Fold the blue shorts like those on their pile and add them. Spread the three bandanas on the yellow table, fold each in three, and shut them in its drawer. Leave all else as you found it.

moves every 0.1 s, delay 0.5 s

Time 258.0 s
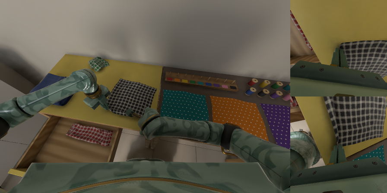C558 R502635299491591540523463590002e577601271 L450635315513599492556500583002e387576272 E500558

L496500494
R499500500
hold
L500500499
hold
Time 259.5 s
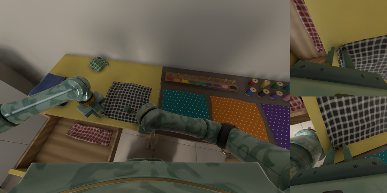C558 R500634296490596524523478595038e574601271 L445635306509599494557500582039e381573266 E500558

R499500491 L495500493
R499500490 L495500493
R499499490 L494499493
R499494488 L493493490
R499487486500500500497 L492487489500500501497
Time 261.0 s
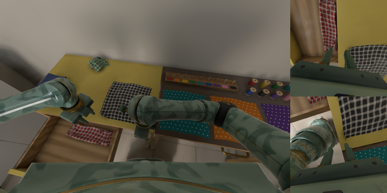C558 R500622284499600501521499598037e570589287 L436623297500600500542500591037e373564260 E500558

R501500510 L503500510
R502500522 L507500522
R504500532 L509499532500499500500
R505500537e503501499 L510499537
R505499542e501502498 L511500541500498499500
R505500545e498501500 L512500544e524511526
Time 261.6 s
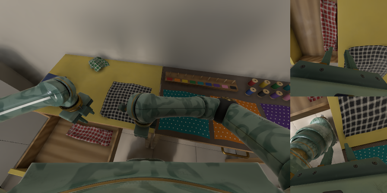C558 R500622284500600500521500598037e570586290 L436622297500600500541500591037e373563261 E500558

R505500547e495500501 L512500546501498500500e527510527
R505501548 L513501547501498500500
R505501547 L512500547501498500500
R504502545 L512501544501498500500
R504502541 L511502540501498500500
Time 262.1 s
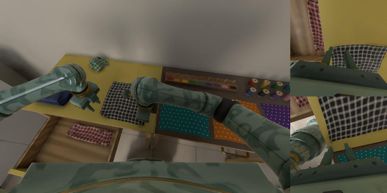C558 R502622301500600499521501598037e571586290 L441623314500600499540501592037e382568272 E500558

R504503537e485497503 L510503536501498500500
R503503532 L508504532501498500500
R502504526 L507504526501498500500
R502504521 L505505521502498500500
R501505516 L504505516501498500500
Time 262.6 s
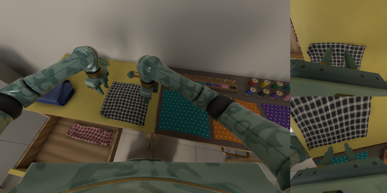C558 R505623326500600499521501598037e566584292 L447623339500600499536501593037e397570286 E500558

R501505511 L502505511501498500500
R501505507 L502505506501498500500
R500507503 L501507502
R500509501 L500509501
R499512500 L500513500500499500500
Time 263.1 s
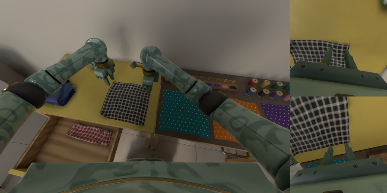C558 R507626342500600499521501598037e559582294 L452626354500600499533501594037e411570295 E500558

R500514500 L500515500
R500513499 L500513500
R500510499 L500509499
R500508499 L500507499
R500506499 L500507499
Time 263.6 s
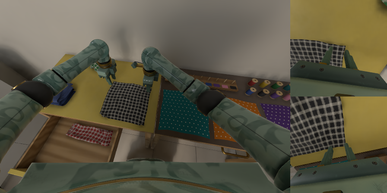C558 R507630345500600500521500598037e558581294 L453629358500600500531500595037e415571296 E500558

R500504500 L500504500501500500497
R500504500500500500497 L500503500500500500508
hold
hold
hold
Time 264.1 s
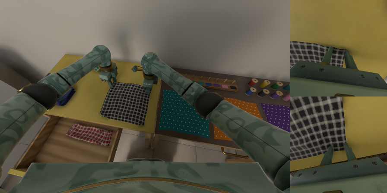C558 R507636345500600500521500598037e557583293 L453636358500600500530500595037e417574296 E500558

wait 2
R500503499500501500497 L499503499500500500496
R500503498500501500492 L499503498500500500490
R500503497 L499503497500500500496
R500503497500500500497 L499503497500500500490
R500504497 L499503497
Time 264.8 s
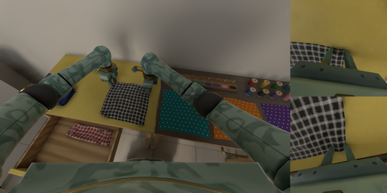C558 R507636346500600500521500598034e556583293 L453636359500600500530500595034e417574296 E500558

R500504497500500500497 L499503497500500500506
L499503497
R500504497500500500496 L499503496
R500504496 L499503496500500500494
R500504496500500500497 L499503497500500500490
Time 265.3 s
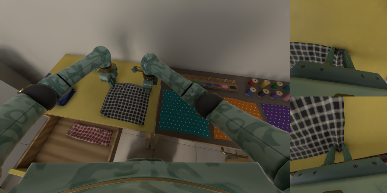C558 R507636345500600500522500598023e557583293 L452636358500600500530500595015e416574295 E500558

R500504496 L499503497
R500504497500500499497 L499503497499500500497
R500504496 L498503496
R500504496499500500497
L499503497
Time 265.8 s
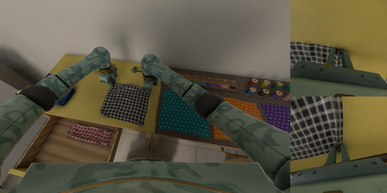C558 R507636344500600500522500598016e557584292 L452636357500600501530499595017e415575294 E500558

R500504497500500500504 L499503497
R500504497500500500495 L499503497500500501495
hold
hold
hold
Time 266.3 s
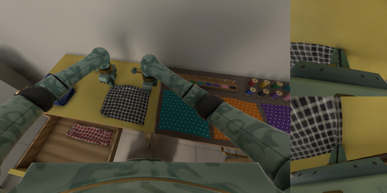C558 R506636343500600501522499598004e558585292 L452636356500600500530500595006e414575294 E500558

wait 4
R500498498 L499497498
R500493496 L499492497
R499488495 L499487495
R499486493 L499486493
R499487492 L498487491
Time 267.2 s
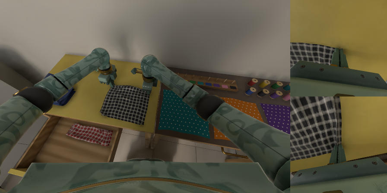C558 R506636342500600501522500598002e558585292 L452636355500600500530500595002e413575294 E500558

R498489490 L498489490
R498490488 L497491488
R497492487 L497492487
R497494486 L497493486
R497496486 L497495486
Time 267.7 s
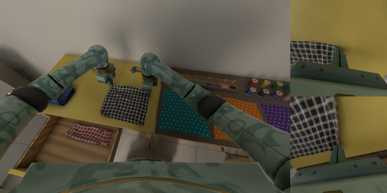C558 R506632340500600500522500598002e559585292 L451632353500600500530500595001e410573293 E500558

R497497485 L497498485
R497499485e501505495 L497500485
R497502486e500507494 L498501486
R497504487 L497503486
R498505488 L497506488
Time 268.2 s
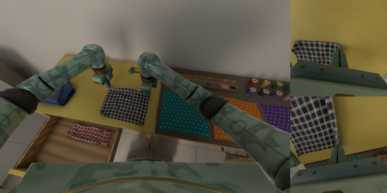C558 R505627334500600500522500598002e562586291 L450627347500600500530500595001e404572290 E500558

R498507489 L498507490e496507491
R498509491 L499509491
R498510493 L499510492
R499511495 L499512495
R500511496 L499511497
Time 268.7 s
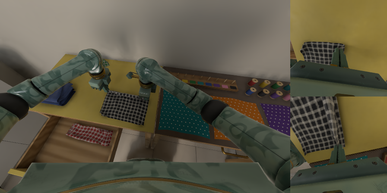C558 R503628326500600500522500598002e563588289 L448628338500600500530500595001e398572286 E500558

R500507498 L499507498
hold
hold
hold
hold
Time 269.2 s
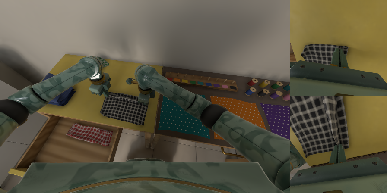C558 R502633322500600500522500598002e563591286 L447633335500600500530500595001e397576283 E500558

hold
hold
R501500500
hold
R500500500
hold
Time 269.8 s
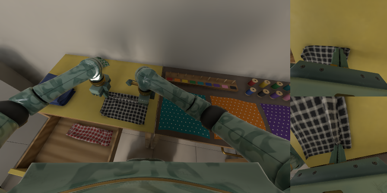C558 R502634322500600500522500598002e563592285 L447634335500600500530500595001e397577282 E500558

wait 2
R500500497500500500512 L500500496500500500512
R499500493500500500526 L499500493500500500526
R498500492 L498500492
R498500492500500500514 L499500492500500500514
R499500492 L499501492
R499500492500500500514 L498500492500500500514
R498500492 L498500492
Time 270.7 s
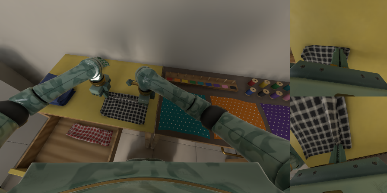C558 R502634322500600500522500598014e563592285 L447634334500600500530500595007e397577282 E500558

R498500492 L499500492
R499500493 L499500493
R499500493 L499499493
R499500494 L498500494
R499499494 L498500494
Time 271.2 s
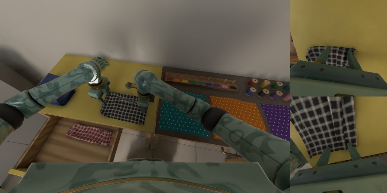C558 R501635317500600500522500598056e564593284 L446635330500600500530500595055e394576279 E500558

R499499493 L499499493
R498499493 L499498493
R498499493 L499498493
R498498493e499503497 L499499493
R499498491 L498499491
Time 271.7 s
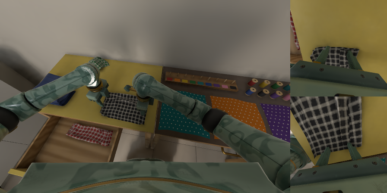C558 R500635314500600500522500598056e564594283 L445635327500600500530500595055e392576277 E500558

R498499489 L498499489
R498499488 L497499488
R497498488 L498498488
R498494490 L498493490500501500500
R498488491 L498488491500503500500
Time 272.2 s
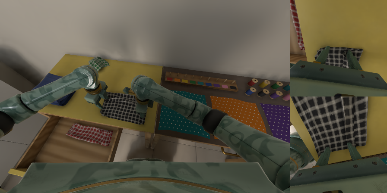C558 R500634311500600500522500598056e564595282 L445634323500600500530500595055e390576275 E500558

R498485492e503489512 L499486492500504500500
R498486492e504485516 L499487492500503500500
R499491495e504489512 L499491495
hold
hold
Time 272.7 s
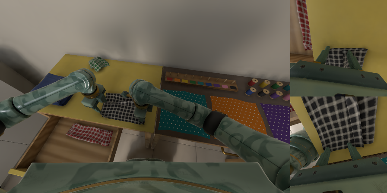C558 R498633305500600500521500598056e565595281 L443633317500600500531500595055e386574272 E500558

hold
R500500496500500500491 L505500493500500500495
R499500493 L510500487
R499500494 L508500490e499493504
L503499496e496482509
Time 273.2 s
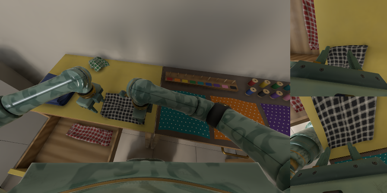C558 R498627302500600500522500598056e566590287 L442628314500600501535499594055e383571271 E500558

Le495477511
Le496477511
Le498477511
Le499478510
R500500498500500500489 L503500497500499500490e500480510
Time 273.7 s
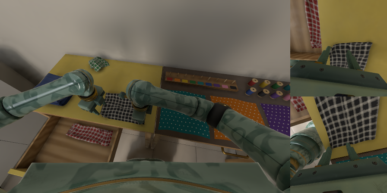C558 R497628300500600500522500598047e566590287 L445628311500600500535500594050e383571272 E500558

R499502496 L510500490500498499500e504478514
R499505496 L518502485499499498495e511463525
R500508497 L518505487e522444536
R501509499 L503507495499499500500e527439533
R501509500 L493509500500499501500e504489505
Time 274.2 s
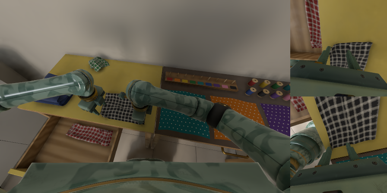C558 R497628300500600500521500598047e566590287 L445628311500600500535500594050e382559278 E500558

R500508500 L492511501500499501500e489527488
R499508499 L494512499e492527490
R500507500 L499510500e499513497
R501508500 L501508500
R500508499 L500508499
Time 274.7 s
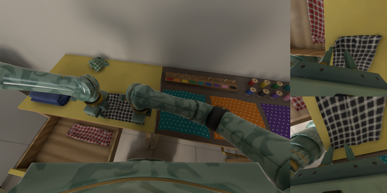C558 R497631298500600500521500598036e566593284 L450630306501600500533500595036e389537291 E500558

R499506500 L499506499
R500504500
hold
hold
R500504501500500500495 L500503500500500500494
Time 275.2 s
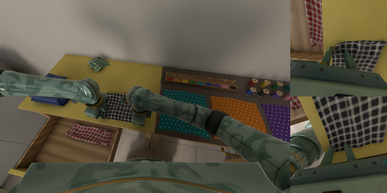C558 R497635299500600500521500598036e565595281 L448635306500600500532500595036e387545288 E500558

R501504502500500500490 L500503501500500500490
R501504502 L500503501
R501504502501500500497 L500503501499500501497
R501504503 L500503502
R502504503500500499497 L500503502499500500497
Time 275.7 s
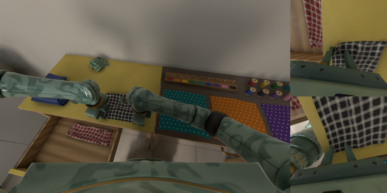C558 R497636299500600500521500598036e565596281 L448636307500600501532499595036e387546288 E500558

R502504503 L501503502
R502504503500500500496 L501503502499500500496
R502504504
R502504503501501500496 L500503502500500500497
R501504503 L500503503
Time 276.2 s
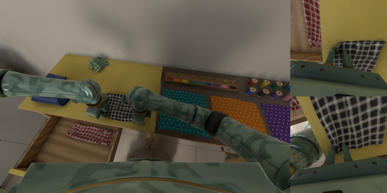C558 R497636300500600500521500598020e565596281 L449636308500600501532499595020e388546289 E500558

R501504503500500499497 L500503502499500500497
L501503502
R502504503500500500497 L501503502500500500497
R502504503 L501503503
R502504503
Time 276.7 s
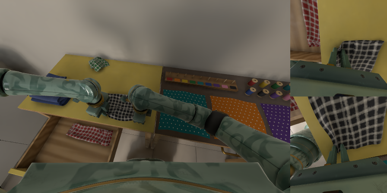C558 R497636301499600500522500598013e566595282 L449636308500600501532499595012e388546289 E500558

hold
L500503501
hold
hold
hold
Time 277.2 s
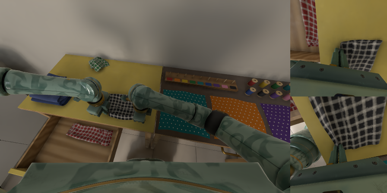C558 R497636302499600500522500598004e566595282 L450636310500600501532499595003e389546290 E500558

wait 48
R502499503 L500498501
R502494504 L500493502
R501489505500500500495 L501489504500500500495
R501487505 L502488505500501500500
R502488508 L502489506
R502490510e499495505 L502491508
R503491512 L502492510
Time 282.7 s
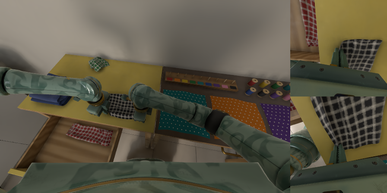C558 R498636302500600500522500598003e566595282 L450636310500600500532500595002e389546290 E500558

R503492512 L503493510
R503495513 L503495511500501500500
R503497513 L503497511
R503499513 L502499511
R503500513 L502500510
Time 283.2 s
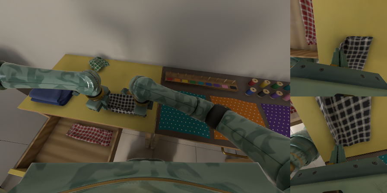C558 R499630307500600500522500598002e566591286 L450630313500600500533500595002e389543290 E500558

R503503512 L502502510500501500500
R503505510501500500500 L502504509
R502507508 L502506507
R501508507 L502507505
R501510505e496506494 L501509504501501500500
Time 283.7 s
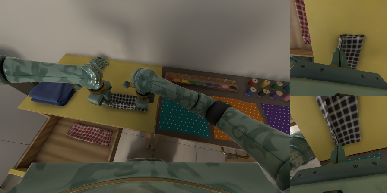C558 R500628314500600500522500598002e566589288 L452629319500600500533500594002e391542292 E500558

R501510503e496507494 L501509502
R501506501 L500506501
hold
hold
hold
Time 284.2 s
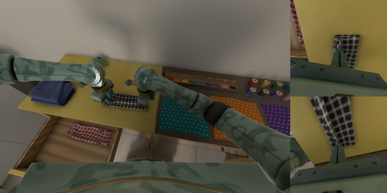C558 R501631319500600500522500598002e565589287 L453632323500600500534500594002e394543294 E500558

R500501502500500500512 L501499502499500500512
R501501506500500500526 L501500506499500500526
R501501508 L502500508
R502500507500500500514 L502500507500500500540
R502500507 L502500507
R502500507500500500514 L501500507501500500533
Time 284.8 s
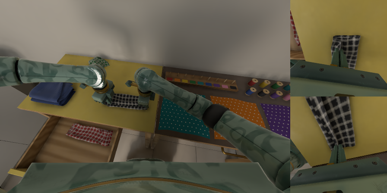C558 R502633320500600500522500598002e564591286 L453634324500600501535499594002e395545295 E500558

R502500507 L502500507
R502500507 L502500507
R501500507 L502500507
R501499506 L501500506
R501499505 L501500505
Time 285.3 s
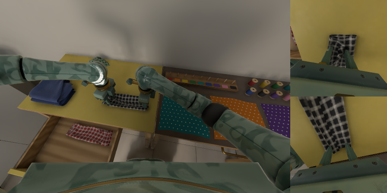C558 R502634323500600500522500598042e564590287 L454634328500600499535500594042e397545296 E500558

R501499505 L501499505
R501499506 L501498506
R502498506 L502498506
R502498506 L502498506
R502498506 L502498507
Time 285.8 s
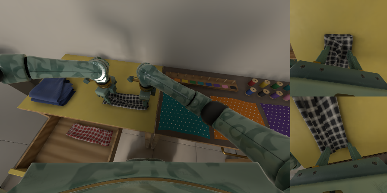C558 R503634327500600500522500598056e563589288 L455634331500600500535500594056e399546297 E500558

R501498508 L502498508
R502498509 L502498509
R502498510 L502498509
R503497510 L502497509
R502492509 L502492509
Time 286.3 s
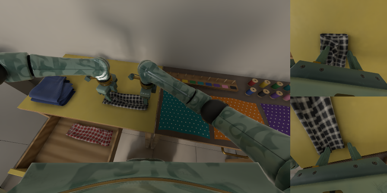C558 R504634330500600500521500598056e563588289 L455634335500600500535500594056e401546298 E500558

R502487508 L501487509
R502484507 L502484507
R502485506 L502485506
R501490504 L501490504
hold
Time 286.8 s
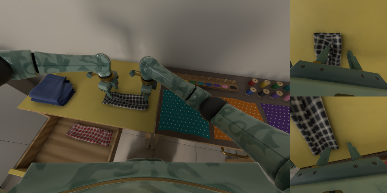C558 R505633335500600500521500598056e561586291 L457633340500600500535500594056e404546300 E500558

hold
hold
R496500489 L500500491
R491500478 L500500481
R487500469e500510492 L499500473
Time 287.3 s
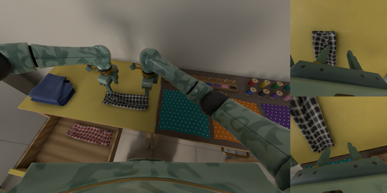C558 R506626339500600500522500598056e561582294 L457626344500600500535500594056e405543301 E500558

R486500463e500511491 L498500469
R485501460 L497501467
R486502460 L497502467
R488503463 L496502470
R491504468 L496503475
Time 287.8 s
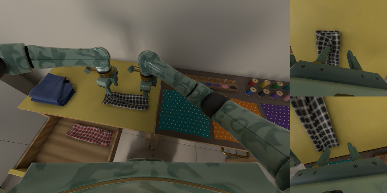C558 R503626333500600500522500598056e562583293 L457626339500600501535499594056e403542300 E500558

R494508475 L497507481
R496512482e498511489 L498511486
R498512490 L498511493
R499510497 L499510497
R500509500 L500509500
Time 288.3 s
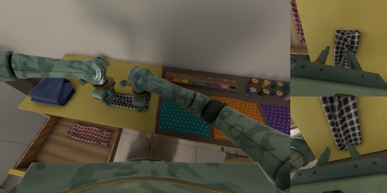C558 R496627313500600501522499598056e562588289 L455627322500600501535499594056e395541295 E500558

R500508500 L500509500
R501505501 L500505501
R501501503 L501501503
R501500504 L502499504
R501499504 L501499504
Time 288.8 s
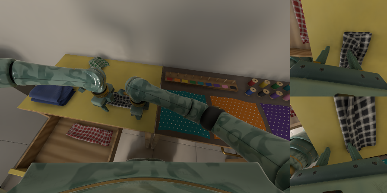C558 R495633307500600500521500598056e562592285 L454632317500600500535500594056e393544293 E500558

R501497504 L501499504
R501495504 L501498504
R501495504 L501497503
R501495503 L501497503
R501496503 L501498504
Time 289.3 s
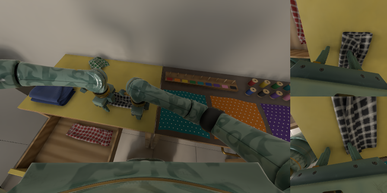C558 R495635308500600500521500598056e562593284 L455634319500600500535500594056e394546294 E500558

R501496504 L501498504
R501496504 L501498504
R501496504 L501499505
R501497506 L501499506
R502498507 L502499506
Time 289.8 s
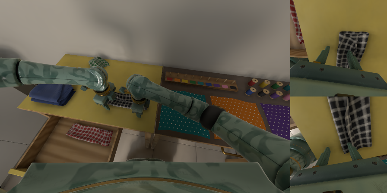C558 R495633311500600500522500598056e562592285 L455633321500600500535500594056e395545295 E500558

R502499507 L502499507
R502499508 L502500508
R502500509 L502500509
R502501510 L502499510
R503502511e497501499 L502499511
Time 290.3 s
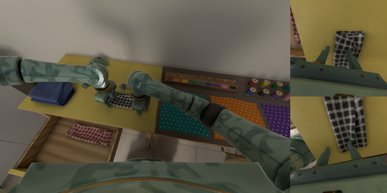C558 R496631314500600500521500598056e562590287 L456633324500600500535500594056e396545296 E500558

R503501511 L502498510
R502494507 L502492507
R501486504 L501484504
R500483502 L501480502e500485502
R500484501 L501482501
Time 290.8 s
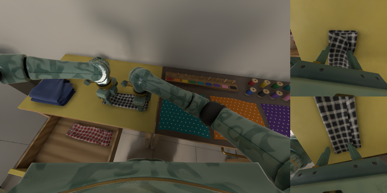C558 R497631318500600500521500598056e561589288 L457633329500600500535500594056e399546297 E500558

R501490501 L501489501
R501496500 L500496500
hold
hold
R500500499500503500500 L499499500500502500500
